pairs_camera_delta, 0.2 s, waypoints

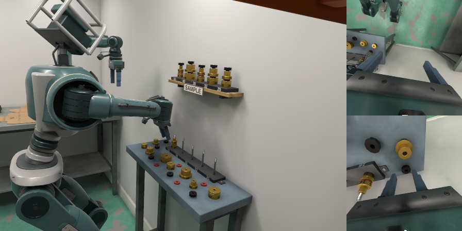R -40 115 1339, 24 88 42, -52 -25 82, 42. L -312 -178 1326, -6 97 25, -47 -25 85, 110. Base. Camera 494, 6 -97 -25

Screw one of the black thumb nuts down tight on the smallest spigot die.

R: position x=+0 y=+2 z=+9 rotation rx=+0.0 ry=-0.2 rz=+0.2 | L: position x=+0 y=+0 z=+0 | base forward=+0 left=+0 turn_left=+0.0
